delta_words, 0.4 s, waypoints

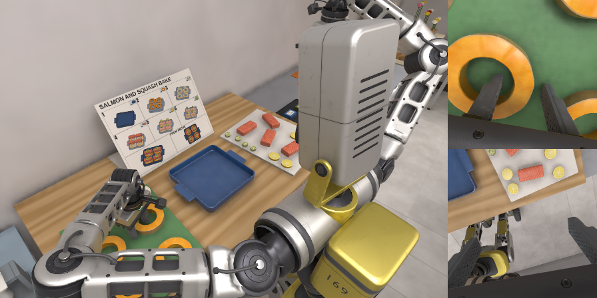R 303 331 789, 0 100 0, 77 0 64, 110. L -237 724 463, 0 100 0, -35 0 -94, 49. Base. Camera 755, 2 65 76, 100 -3 0

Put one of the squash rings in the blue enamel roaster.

R right 0 L down 3 tipaway 0 close 37
